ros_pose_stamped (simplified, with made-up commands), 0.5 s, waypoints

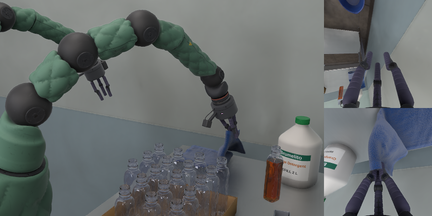R 562 -659 126, 28 -33 -90, 12 94 -31, 6. L 721 -80 182, 30 -28 -91, 85 52 11, 32. Camera -854 -816 621, 92 28 -28, 30 -95 2
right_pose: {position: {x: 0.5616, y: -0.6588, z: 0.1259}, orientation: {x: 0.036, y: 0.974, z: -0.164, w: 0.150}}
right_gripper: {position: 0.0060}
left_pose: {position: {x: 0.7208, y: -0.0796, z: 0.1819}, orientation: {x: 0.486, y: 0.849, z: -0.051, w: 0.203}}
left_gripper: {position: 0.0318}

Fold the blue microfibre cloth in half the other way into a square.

right_pose: {position: {x: 0.5457, y: -0.7188, z: 0.0618}, orientation: {x: 0.081, y: 0.981, z: -0.038, w: 0.171}}
right_gripper: {position: 0.0046}
left_pose: {position: {x: 0.7210, y: -0.0797, z: 0.1817}, orientation: {x: 0.486, y: 0.849, z: -0.051, w: 0.203}}
